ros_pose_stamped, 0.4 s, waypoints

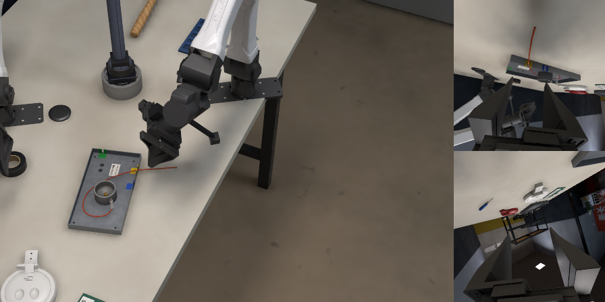R 351 -302 131, 91 8 -41, -3 99 14, 75. L 293 44 68, -4 -72 -69, 100 -7 2, 60. Camera 1402 -29 1358, -64 14 -76, 18 98 3
right_pose: {position: {x: 0.3505, y: -0.3021, z: 0.1311}, orientation: {x: 0.026, y: 0.838, z: 0.067, w: 0.540}}
right_gripper: {position: 0.0750}
left_pose: {position: {x: 0.2930, y: 0.0438, z: 0.0681}, orientation: {x: 0.676, y: 0.623, z: -0.281, w: 0.276}}
left_gripper: {position: 0.0600}

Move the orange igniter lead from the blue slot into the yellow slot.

right_pose: {position: {x: 0.3505, y: -0.3020, z: 0.1311}, orientation: {x: 0.026, y: 0.838, z: 0.067, w: 0.540}}
left_pose: {position: {x: 0.2908, y: 0.0629, z: 0.1005}, orientation: {x: 0.671, y: 0.618, z: -0.297, w: 0.282}}
left_gripper: {position: 0.0599}
